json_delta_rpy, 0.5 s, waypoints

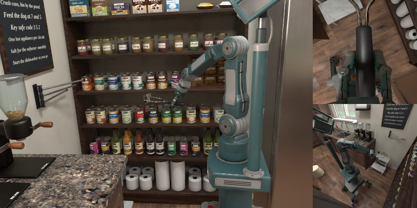R 354 -254 124, 47 -13 -87, -28 -96 0, 24. Base. Camera 99 1253 565, 23 -93 -28, -97 -22 -5

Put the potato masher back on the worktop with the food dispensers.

{"arm": {"position": {"x": 66.6, "y": 153.7, "z": -0.1}, "rotation": {"roll": 0.2, "pitch": -0.2, "yaw": 34.6}, "grip": 0.00}, "base": {"forward": 0.0, "left": 0.1, "turn_left": 0.0}}
